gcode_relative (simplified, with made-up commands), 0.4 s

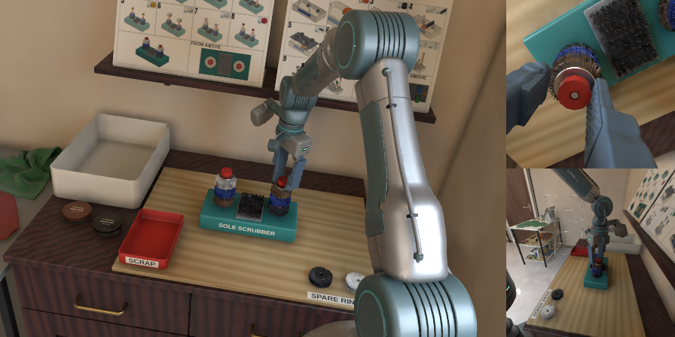R 635 138 171, 5 3 -100, 77 63 6, 37. Camera -409 270 855, 84 -5 -54, 1 -99 11

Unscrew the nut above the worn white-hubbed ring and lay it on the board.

G91 G1 X0.0 Y-0.2 Z0.7 A0.0 B0.0 C0.0 S0.0
